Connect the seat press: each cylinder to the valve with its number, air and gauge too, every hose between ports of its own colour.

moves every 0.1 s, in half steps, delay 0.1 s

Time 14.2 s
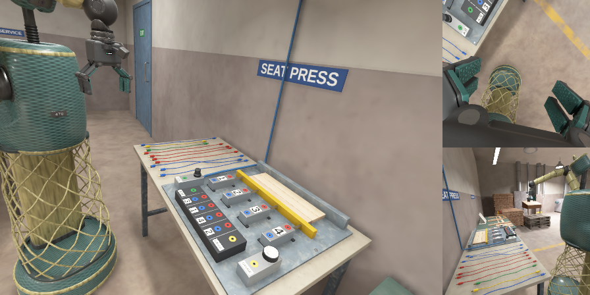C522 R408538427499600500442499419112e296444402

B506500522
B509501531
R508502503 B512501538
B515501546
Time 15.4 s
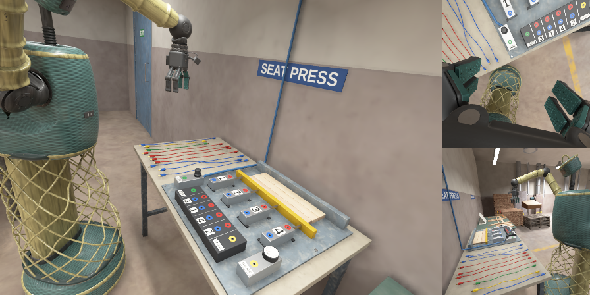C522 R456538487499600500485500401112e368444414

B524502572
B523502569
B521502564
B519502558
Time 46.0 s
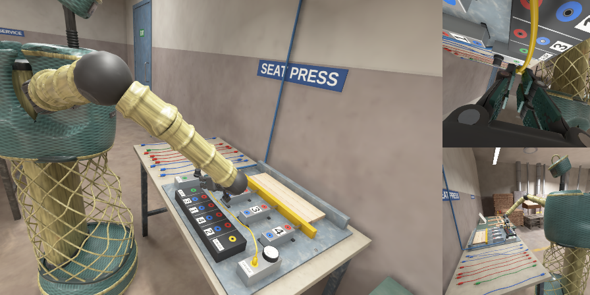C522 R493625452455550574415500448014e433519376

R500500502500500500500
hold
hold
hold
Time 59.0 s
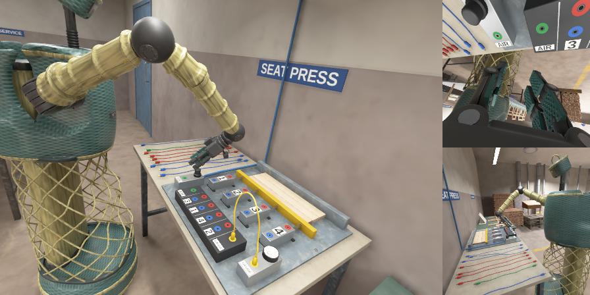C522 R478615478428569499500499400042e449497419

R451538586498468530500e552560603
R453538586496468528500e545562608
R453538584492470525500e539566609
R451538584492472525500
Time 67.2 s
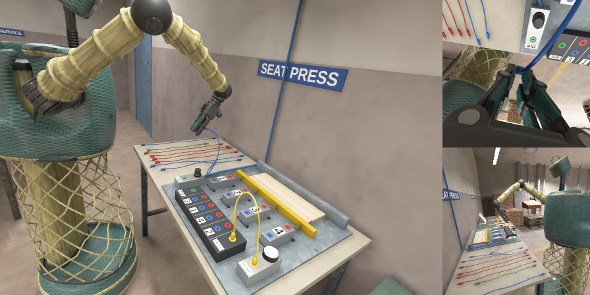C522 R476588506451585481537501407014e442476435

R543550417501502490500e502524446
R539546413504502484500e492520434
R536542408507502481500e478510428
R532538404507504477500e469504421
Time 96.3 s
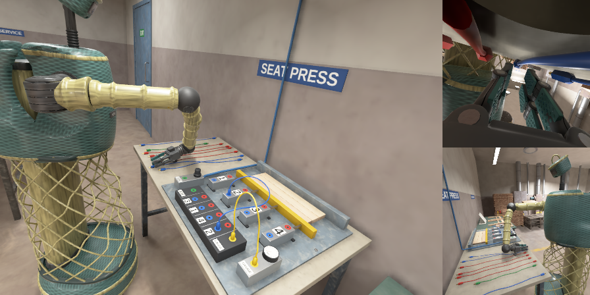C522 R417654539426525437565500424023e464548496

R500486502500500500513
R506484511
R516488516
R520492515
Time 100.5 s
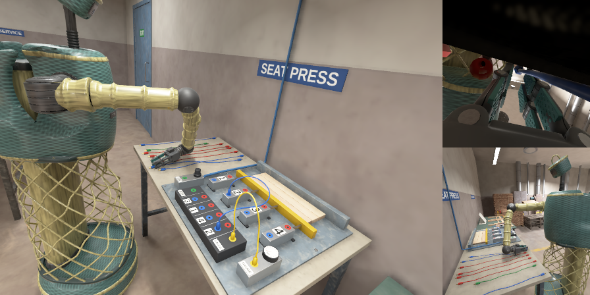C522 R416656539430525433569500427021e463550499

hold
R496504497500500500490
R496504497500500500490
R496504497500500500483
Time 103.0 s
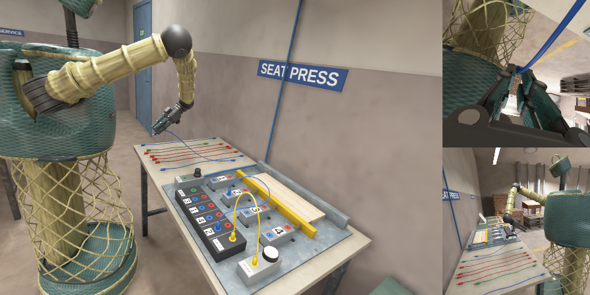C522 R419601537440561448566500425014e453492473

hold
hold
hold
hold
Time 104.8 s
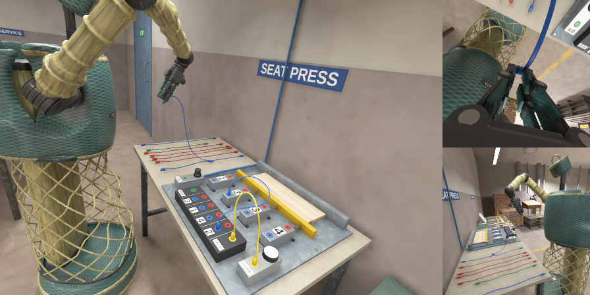C522 R430554533462587469563500422014e429460441

R589530473498502500500e528532488
R585550474e535540493
R581562474498502502500
R577568471498502502500
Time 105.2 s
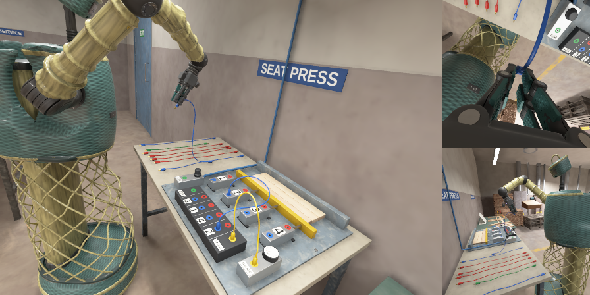C522 R449558527461587470561500421014e435467437

R575570469498502502500e536548499
R574570466e537550495
R571568460498502500500e531546493
R568566451498502500500e526544488
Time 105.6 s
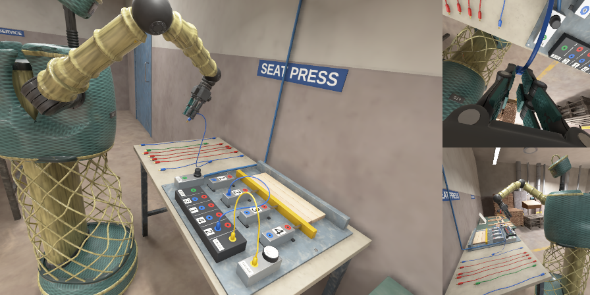C522 R466573520459586470560501420014e443477436

R563562443498502500500e522544477
R556556434e515538468
R552550423500502498500e506530456
R545544418503502494500e498524445
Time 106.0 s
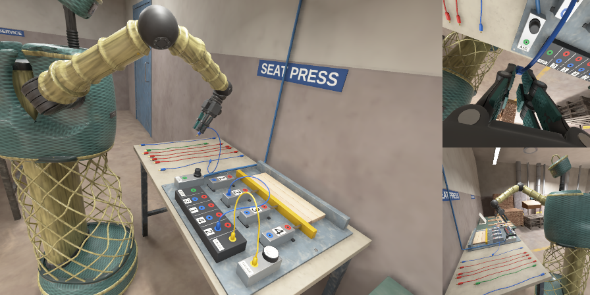C522 R480586507457585470558500419014e448487431

R537536411503502492500e490518434
R530530407505502491500e481514426
R525524403505502491500e472510419
R517518399506502489500e464508416
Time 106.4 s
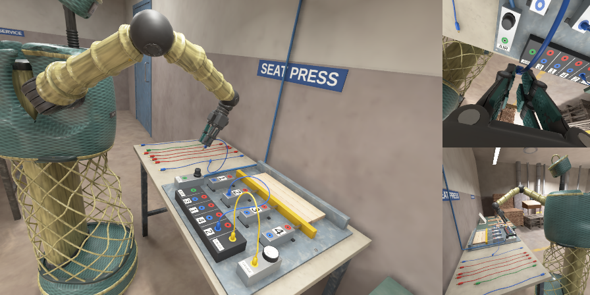C522 R489595488461588474556500417014e446491417

R513514397506502489500e458506413
R511512399506502489500e456508415
R509514398506502489500e454512416
R509518400508502489500e451516420
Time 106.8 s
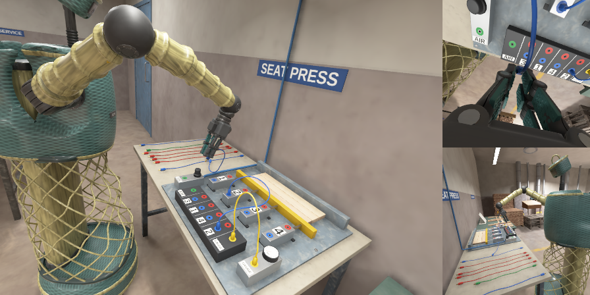C522 R492598465468592479555500416014e437493397

R506526402508502489500e451520422
R506532404508502487500e451526424
R508542408509502481500e445534419
R506554416514502476500e440544416
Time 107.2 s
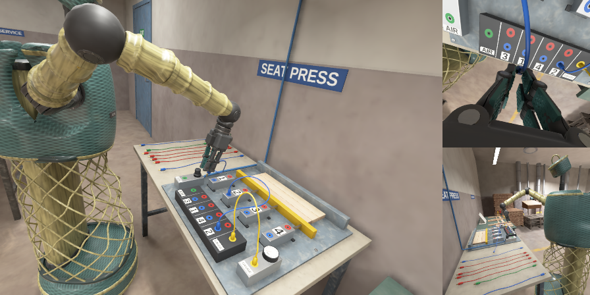C522 R494604443476596486554501416014e426498379

R505566428517502470500e432552413
R505572440519500466500e428562415
R504576456522500463500e431566423
R502576470522500463500e432568429
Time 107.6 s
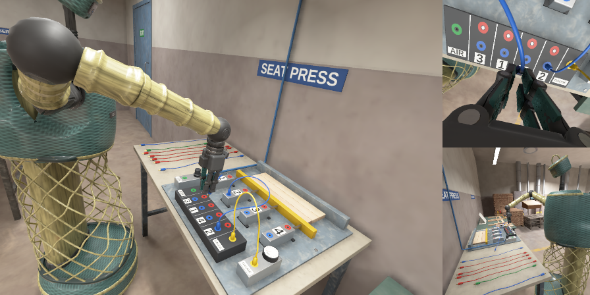C522 R496618426496600498553500415014e412510361

R501564482519500468500
R499548490516500476500
R500526498508500485500
R500508502
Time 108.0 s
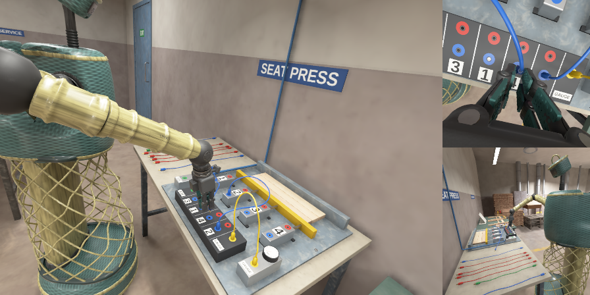C522 R496633421519597513553501415014e400522349

hold
hold
hold
hold
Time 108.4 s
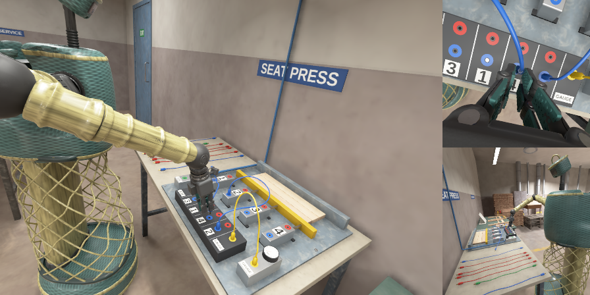C522 R496634421521597513553500415014e399523348

hold
R499498504
hold
hold
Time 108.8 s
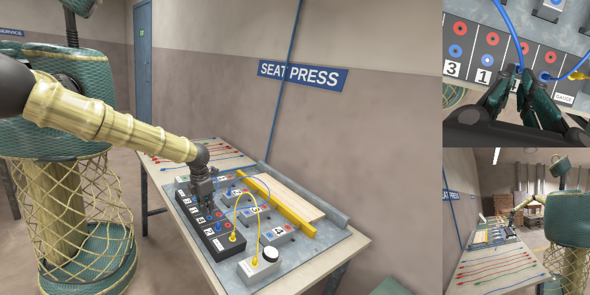C522 R496634421521597513553500415014e399523348

hold
R498506500
R498514500502502500500
R498518500502502498500
R498520500
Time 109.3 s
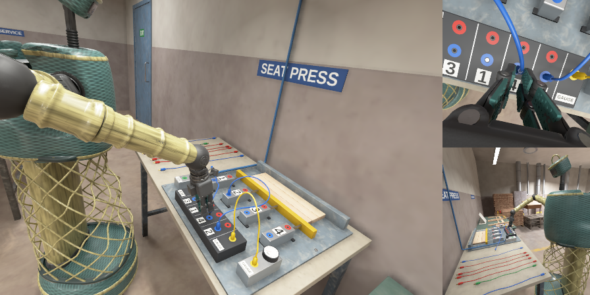C522 R496635421521597514552501415014e400523348

R498518500
R500514502
R500510502
R500508502
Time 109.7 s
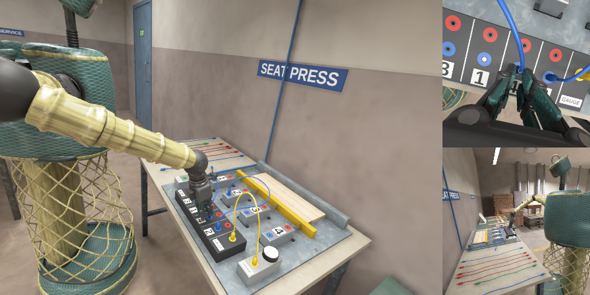C522 R496639421522596514552501415014e400525348

hold
hold
R500514500
R498522500
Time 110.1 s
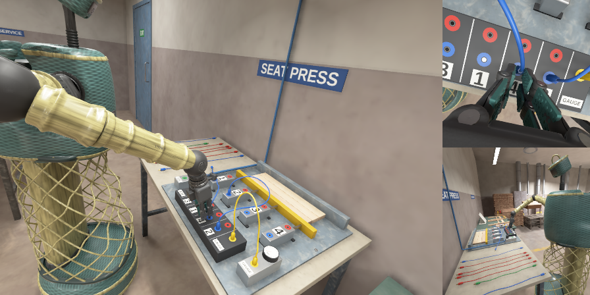C522 R496640421523596514552500415014e400525348

R498526500
R498528500e508514501
R498534500e512514504
R498538498
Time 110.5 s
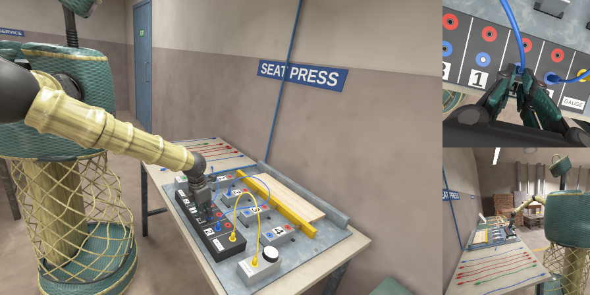C522 R496641421524596515552500415014e400526348

hold
hold
R498518500
R498508500
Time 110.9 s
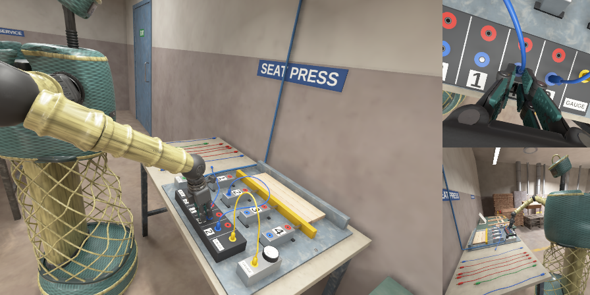C522 R496642421525596515552500415014e400527348

R500500502
R500492502
R500490502
hold
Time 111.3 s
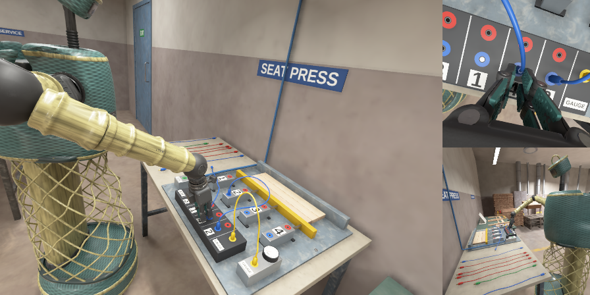C522 R496642421522596514552501415014e401526348

hold
R498498502
hold
hold
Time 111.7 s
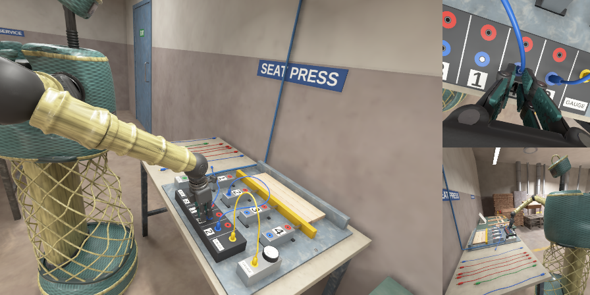C522 R496642421522597514552501415014e402525349

hold
R500498502
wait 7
R500498502500500500510
hold
hold
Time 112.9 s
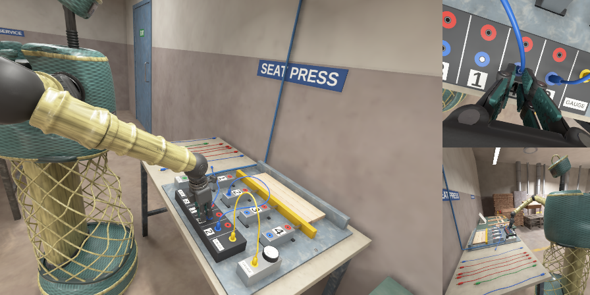C522 R496642421522597514552501415015e402525349

hold
R500496500
R500470500
R498438502500500500518
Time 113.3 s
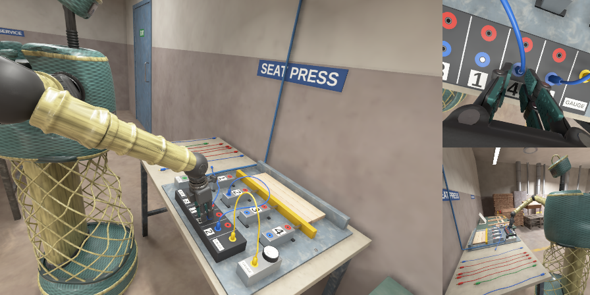C522 R496642421522597514552501415024e402525349

R498410502e466480487
R498398502e460480484
R500394500
R500394500500502502500
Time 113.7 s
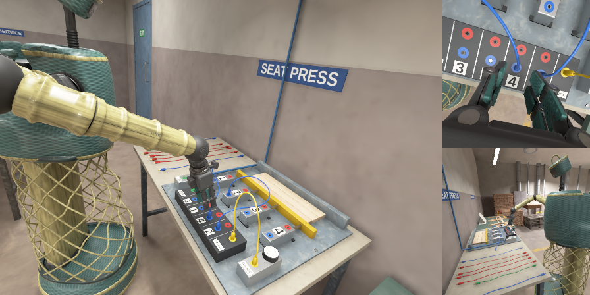C522 R496624421522596514552500415042e395521346

R499392504497508504500e480466501
R499392506495514507500e494458511
R500394512494522515500e512442526
R501398520493530519500e525432538
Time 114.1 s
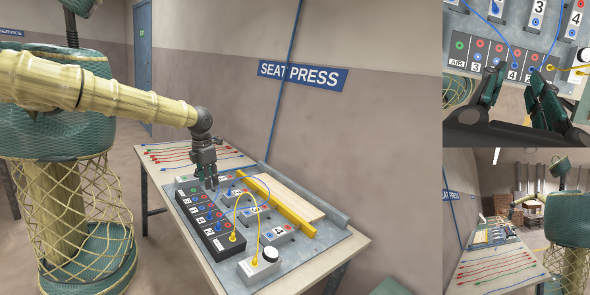C522 R496600421521597511547500412042e390513346

R502408539493534521500e537426550
R500420557493536523500e549424562
R500444571493536523500e562432572
R502472583496536524500
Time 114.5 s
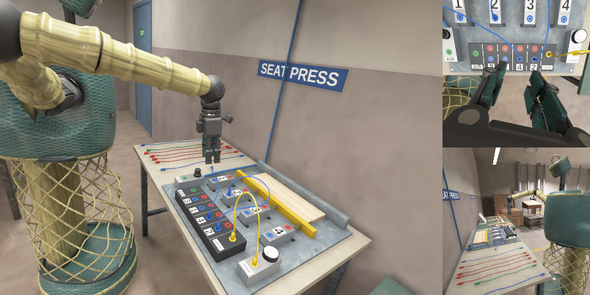C522 R496580428507600503524501403042e397498357

R503498587498536524500
R502516583499534522500e569476569
R500530581501534522500e566494560
R500536581505536523500e564502558
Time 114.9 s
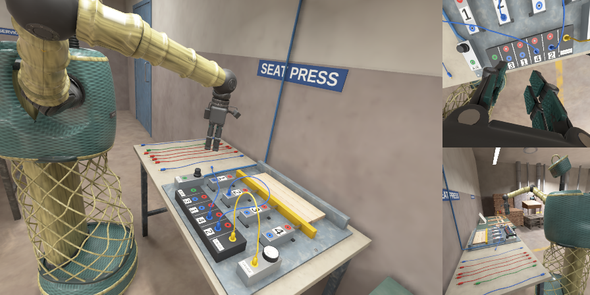C522 R496578446490599500497500400042e412488373

R502542581507538523500e561508553
R502544579507538523500e558518547
R501544577509538522500e553526540
R501544577511538520500e546530531
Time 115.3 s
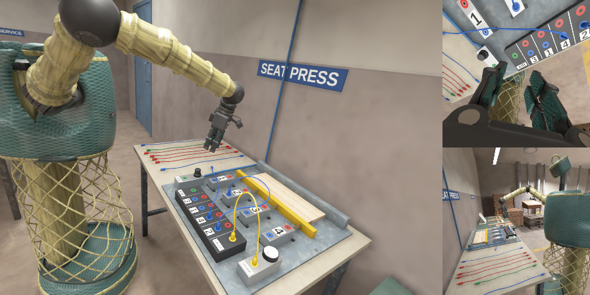C522 R496587464473596509468500405042e426490386

R501542577513538520500e543534527
R502544579513538520500e539538522
R502544579515538518500e534544515
R503544577518538517500e529546508
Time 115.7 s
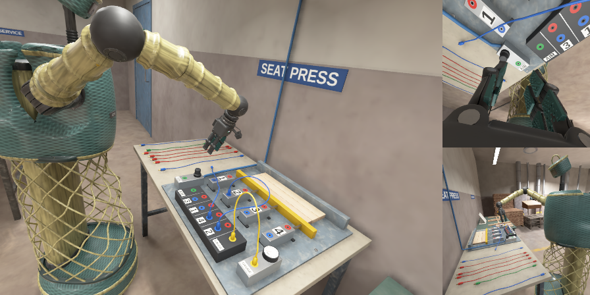C522 R496597482463589525442499418042e436497393

R503544577518538515500e526546504
R503544577518536513500e524548502
R503544577520536513500e522552499
R502544579521536511500e521556497
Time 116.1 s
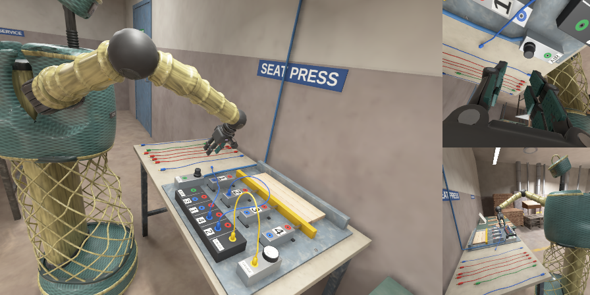C522 R496607499462580546422499438042e443507396

R504546580521536509500
R506550582521538507500
R505552588523538505500
R505556588523536505500
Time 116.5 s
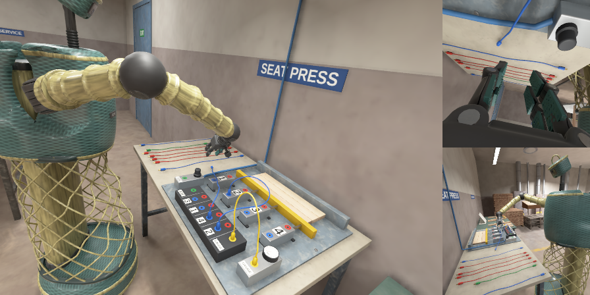C522 R497617517471569566408498461042e448519397

R506560584522534503500e523588507
R507562578518530501500e521592509
R505554561512522500500e517578511
R501544545508514499500e512560512
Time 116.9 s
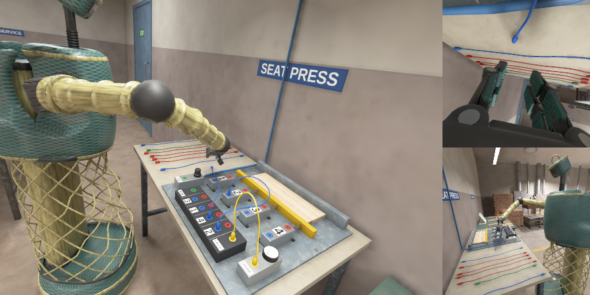C522 R498630536486557581401498485042e453536400

R500526524e505534505
Re500516498
hold
hold
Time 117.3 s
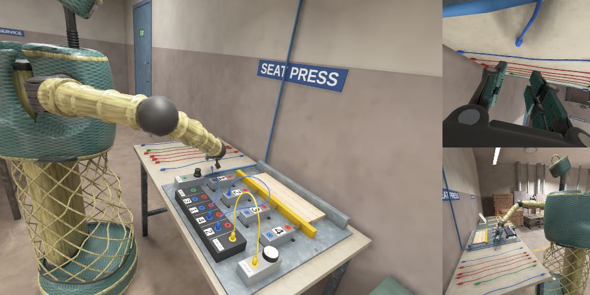C522 R498636543491554583400499491042e455544402

hold
hold
R501516508502500500486
R502532516502502500500
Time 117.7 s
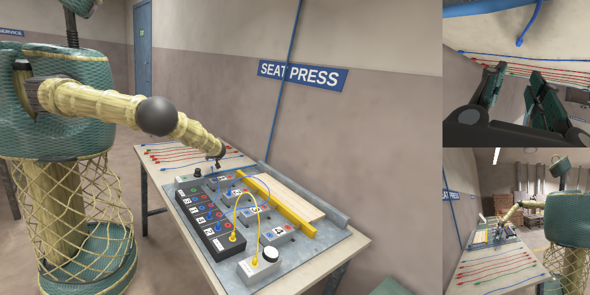C522 R498636543492554584400499491042e455545402

R505544523502502500500
R506548527502502498500
R502548527502502498500
R503542523502502500500
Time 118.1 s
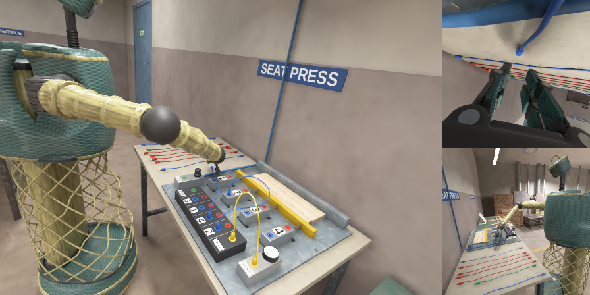C522 R499645547492553584400499492028e457553406

R504534517
R502526514
R500518512
R501514508
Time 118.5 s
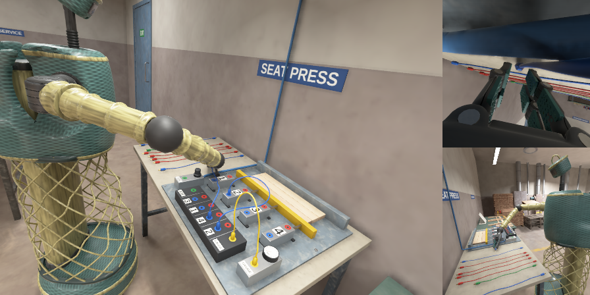C522 R500653551493552585400499492028e459560410

hold
hold
hold
hold
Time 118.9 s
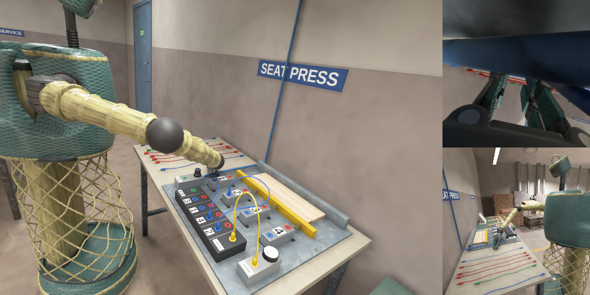C522 R500655552493552585400499493028e459562411

hold
R500500500502500500472
hold
R500500500500500500500
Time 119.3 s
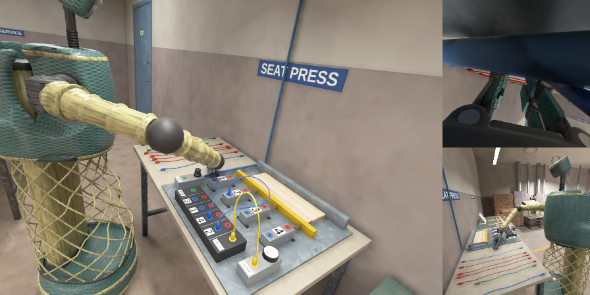C522 R500655552493552585400499492028e459562411

hold
hold
hold
R500488500
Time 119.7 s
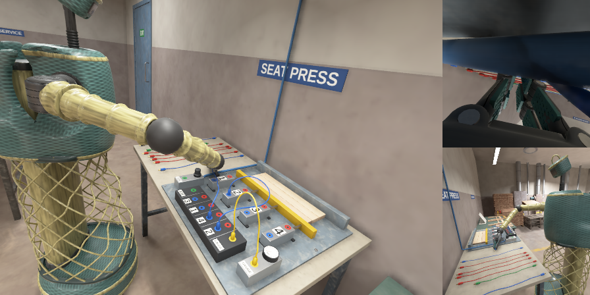C522 R500655552493552585400499493012e459562411

R500468498
R503446494498500500500
R504434488
R506438487496498499500
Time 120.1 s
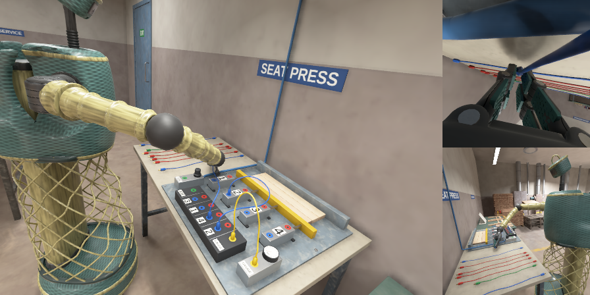C522 R500649551494552585400499493012e459556410

R506452487496498499500
R503470492496500501500
R501488496
R500498500
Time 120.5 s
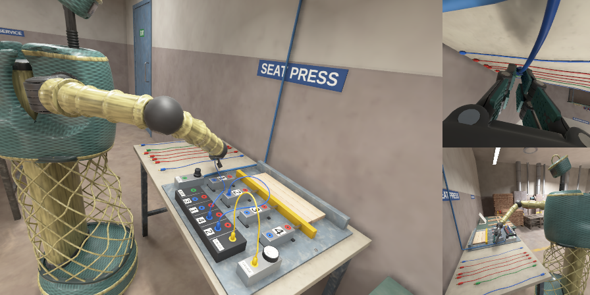C522 R502638549493555583400499493012e458544409

hold
hold
R507474483496498499500e495474493
R513448464490496499500e488434488
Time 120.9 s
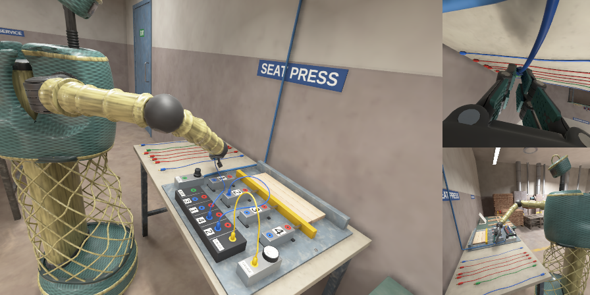C522 R502638548493555583400499492012e458544409

R523434443484496498500e483404491
R527434429480496497500e477394493
R532436420478496499500e473396494
R535442414478496499500
